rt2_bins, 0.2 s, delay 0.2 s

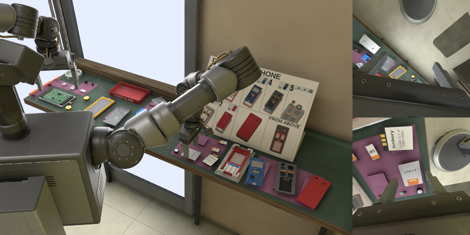R 350 -468 42, 0 -1 -100, -83 56 -1, 66. L 387 -15 331, 0 0 -100, 0 100 0, 110. Base. Camera -608 -363 941, 79 -4 -61, -6 -100 -1

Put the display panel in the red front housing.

0 128 128 125 130 130 128 115 128 128 128 128 128 128 0 128 128 128
